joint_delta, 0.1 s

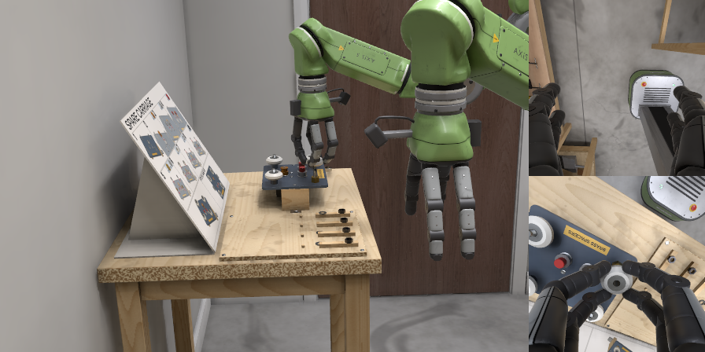R joints 7 -6 53 67 118 150 -7, 503 -247 929, 0 0 -100, -48 88 0, 12, tips 19 -14 145, 18 14 145, -18 14 146, -18 -14 146. L joints 29 -37 94 61 72 -161 133, 385 364 1009, 0 0 -100, 0 -100 0, 126, tips 18 74 147, 18 -74 147, -18 -74 147, -18 74 147. Torso joints 763. Base. Camera 584 1164 1336, 2 -95 -30, -100 -1 -5

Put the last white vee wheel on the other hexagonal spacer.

R500502491504506492507488t500506498i500492497m500491497r500510497 B500500500
